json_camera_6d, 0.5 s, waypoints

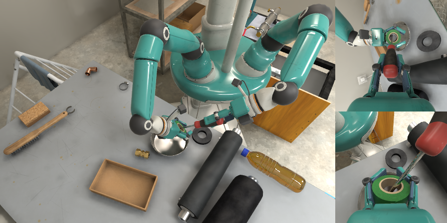R 73 70 860, 67 14 73, 46 69 -56, 50. L 147 33 746, -79 37 49, 59 27 76, 28. Camera 814, 0 -57 -82
{"right": {"position": [0.073, 0.070, 0.860], "rotation": [0.582, -0.708, -0.400, 0.461, 0.693, -0.555], "gripper": 0.050}, "left": {"position": [0.147, 0.033, 0.746], "rotation": [-0.151, -0.886, 0.438, 0.594, 0.273, 0.757], "gripper": 0.028}}

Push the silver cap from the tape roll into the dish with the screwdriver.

{"right": {"position": [0.075, 0.073, 0.860], "rotation": [0.670, -0.682, -0.294, 0.468, 0.695, -0.546], "gripper": 0.041}, "left": {"position": [0.141, 0.035, 0.753], "rotation": [-0.146, -0.889, 0.433, 0.596, 0.270, 0.756], "gripper": 0.000}}
